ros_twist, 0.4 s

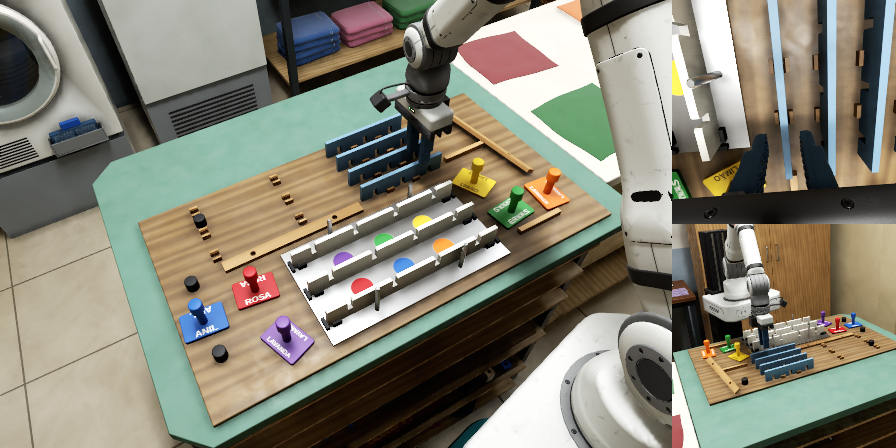R 575 -184 80, 1 0 -100, 98 -21 1, 28. Base. Camera 119 373 719, 51 -39 -77, -65 -76 -5

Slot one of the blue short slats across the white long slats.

twist: {linear: {x: 0.004, y: 0.002, z: -0.089}, angular: {x: 0.00, y: 0.00, z: 0.00}}
gripper: {position: 0.028}
cmd_vel: {linear: {x: 0.000, y: 0.000}, angular: {z: 0.000}}
